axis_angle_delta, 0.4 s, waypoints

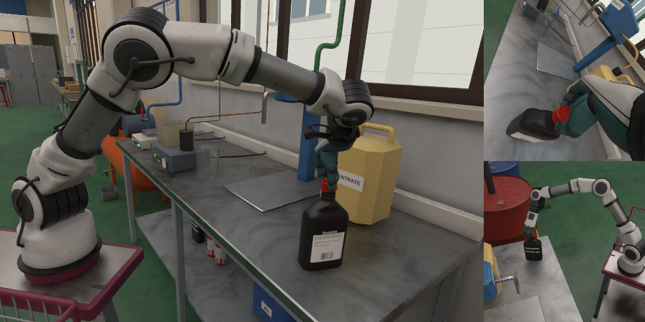R 450 -724 240, 3 -15 -99, 98 21 0, 31, tips 14 25 124, 20 71 125, 3 71 125, -13 66 122. Camera -250 -627 508, 94 16 -31, 18 -98 3

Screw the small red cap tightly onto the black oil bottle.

position: 0.1 -0.3 -0.7; rotation: 0.97 0.23 0.00 8.7; gripper: 1.6; thumb: 0.2 2.8 -0.9; index: 0.0 -1.7 -0.4; middle: 0.1 -1.0 -0.3; ring: 0.0 0.1 0.0
